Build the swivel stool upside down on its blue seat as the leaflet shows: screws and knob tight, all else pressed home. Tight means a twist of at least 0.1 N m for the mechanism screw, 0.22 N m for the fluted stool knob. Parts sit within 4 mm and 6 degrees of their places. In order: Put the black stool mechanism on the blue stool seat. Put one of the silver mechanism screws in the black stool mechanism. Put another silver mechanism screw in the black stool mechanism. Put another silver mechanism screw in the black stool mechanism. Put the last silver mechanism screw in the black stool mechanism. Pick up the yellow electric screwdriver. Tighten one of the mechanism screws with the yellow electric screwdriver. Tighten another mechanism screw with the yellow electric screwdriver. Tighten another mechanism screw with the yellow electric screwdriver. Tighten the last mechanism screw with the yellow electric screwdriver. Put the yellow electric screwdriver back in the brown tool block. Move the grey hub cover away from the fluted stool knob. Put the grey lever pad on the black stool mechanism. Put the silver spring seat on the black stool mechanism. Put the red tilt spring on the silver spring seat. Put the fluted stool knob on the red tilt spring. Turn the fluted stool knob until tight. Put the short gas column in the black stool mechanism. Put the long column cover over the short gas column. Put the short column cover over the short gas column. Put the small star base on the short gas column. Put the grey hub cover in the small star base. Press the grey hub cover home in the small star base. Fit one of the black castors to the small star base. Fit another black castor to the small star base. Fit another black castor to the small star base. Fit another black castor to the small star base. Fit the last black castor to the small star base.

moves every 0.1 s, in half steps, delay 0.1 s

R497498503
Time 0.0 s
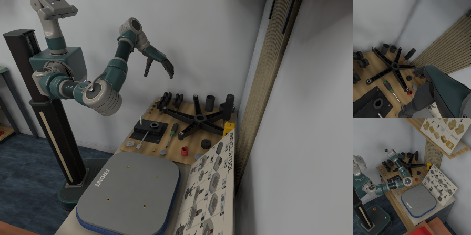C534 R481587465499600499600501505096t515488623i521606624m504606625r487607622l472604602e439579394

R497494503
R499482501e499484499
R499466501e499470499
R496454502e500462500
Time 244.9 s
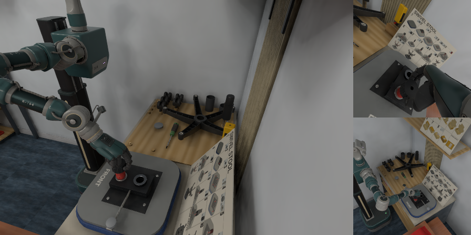C534 R449637373499600500596501471045t515517624i524577625m505577625r490540561l479540555e352550380

R499500504500578500500
R500500503500590500500r500501498l500501498
R500498503500596500500
R499498504500598500500
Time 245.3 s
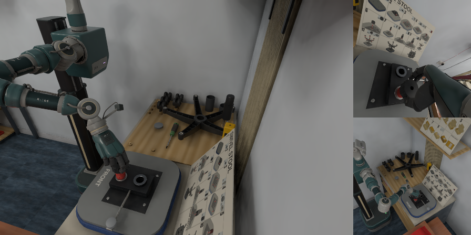C534 R449637373499600500572500430045t515517624i524577625m505577625r490541558l479540553e356560377

R499500504500598500500r499501499l500501499e576576490
R499498504500594503500
R499498504500584503500
R499498504501566501500t505541486i497477494r500501499e557536502
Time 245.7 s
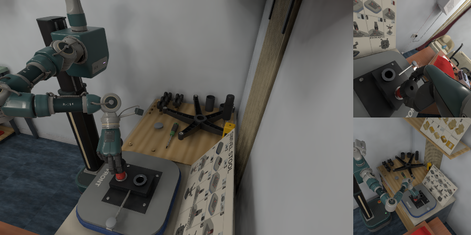C534 R449637373500600500501500400044t515517624i524576625m505576625r490542556l478541551e370575375

R499498504501536501500
hold
hold
R499498504501496501500t503528493i499485497m501486496
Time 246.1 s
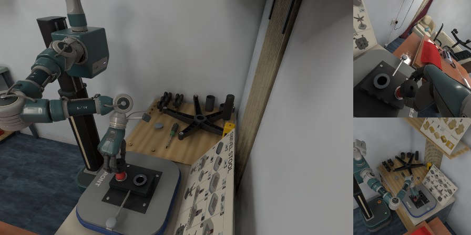C534 R449637373500600500471500404044t515517624i523577625m505576625r490543556l478542551e378580375

R499498504500492500500t500507499i500496499m500497499
R499498504500490500500t499499500i500501500m500501500
R499498504500486500500t499499500i500501500m500501500
R499498504500474500500t499498500i500501500m500501500
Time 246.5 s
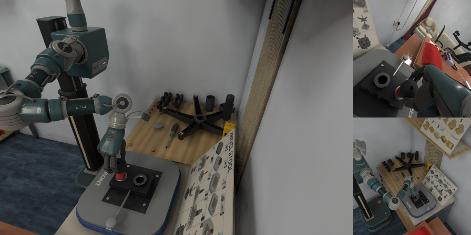C534 R449637373500600500474500403047t515516625i524578625m505577625r490543556l478542551e377579375

R499498504500458500500t500498500i500502500m500502500
R500500503500432500500t500493500i500506500m500506500r500499502l500499501
R499500501500408500500t500490500i499512500m501512500r500497503l500498504
R496498502500396500500t500493500i500508500r500498506l500499503
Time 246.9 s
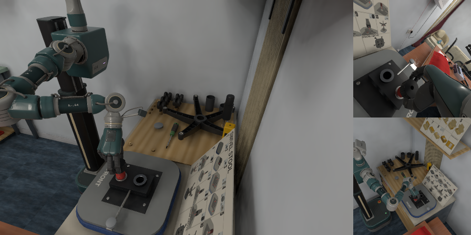C534 R450637374499600500507500400054t515512625i524582626m505582626r490542556l478541551e370574375

R496496502500394500500t500497500i500502500m501503500r500499504l501499505
R499498501501398499500i500497500m500498500r500500503
R499498501501406499500t500501500r500500502l501499504
R499498501501418499500r500500502l500500502
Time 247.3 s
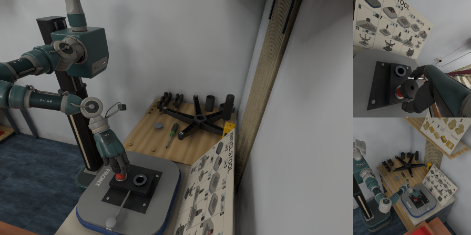C534 R449637374498600500573502432068t515505625i524589626m506589626r490540562l479539557e355559378

R499496499500434497500r500500502l500500502
R500498497500446497500r500500502
R500498500501448499500r500500502
R500498500500448500500
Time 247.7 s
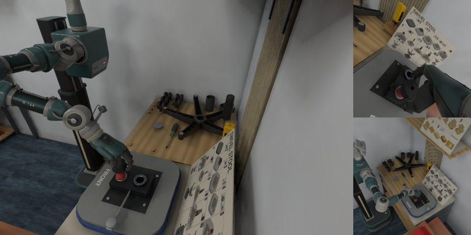C534 R449637374499600500597501477066t515506625i523587626m506588626r490540564l479539559e351553380

R500498500499448499500
R500498503500446500500
R499498504500446500500
R500500506500436500500
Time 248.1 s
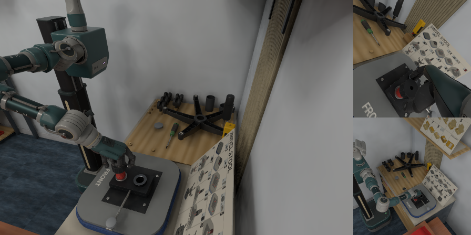C534 R449637373499600499599501510066t515506625i523587626m506588626r490540566l479539560e352554379

R499500504500418500500
R502498504500404500500
R502498504500396500500
R500498503500392500500
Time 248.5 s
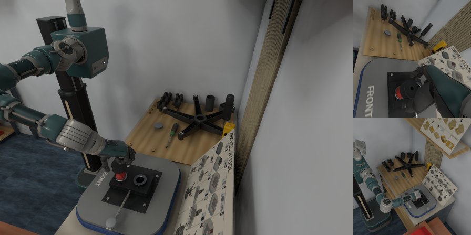C534 R449637373499600499575501566066t515506625i523587626m506588626r490540566l479539560e359564376

R499498501500392500500
R497500503499392501500e596556500
R497500503497392503500
R497498503497396503500
